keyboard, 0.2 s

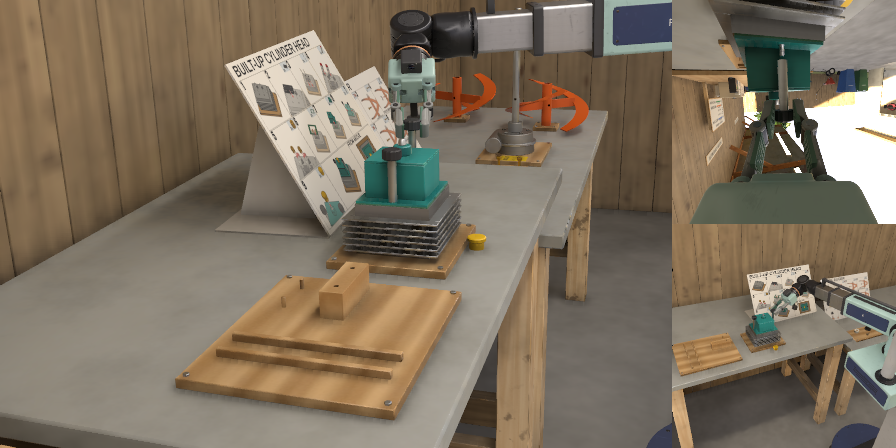R 99 287 1295, -7 44 -89, 100 0 -8, 22. Base. Camera 446, -1 32 95, 100 4 0

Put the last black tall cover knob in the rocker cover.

> f7 x22
